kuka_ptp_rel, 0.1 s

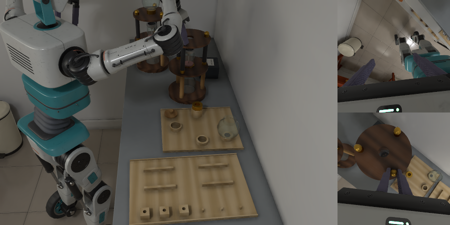R joints 119 46 -97 92 -87 93 -121, 551 -274 346, 34 -8 -94, -25 -97 0, 23. L joints 128 58 -97 116 -47 110 -115, 284 250 344, -26 0 -97, 0 -100 0, 128. Torso joints 401. Base. Camera -468 -1098 984, 58 52 -63, 67 -74 0

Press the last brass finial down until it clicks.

R: PTP_REL {A1 -0.09, A2 -0.01, A3 -0.09, A4 0.05, A5 -0.11, A6 0.01, A7 -0.01}
R: GRIP(16.0)
